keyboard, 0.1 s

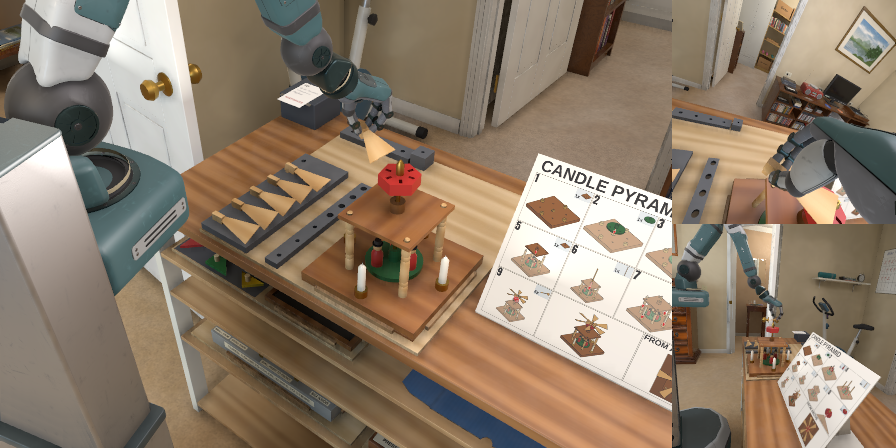R 47 567 974, -3 97 23, 92 -6 38, 7, tips 15 36 124, 24 59 125, 6 57 125. Base. Camera 843, 0 63 78, 100 1 0

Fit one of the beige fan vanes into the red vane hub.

> d9 r9 s19 e2 x7
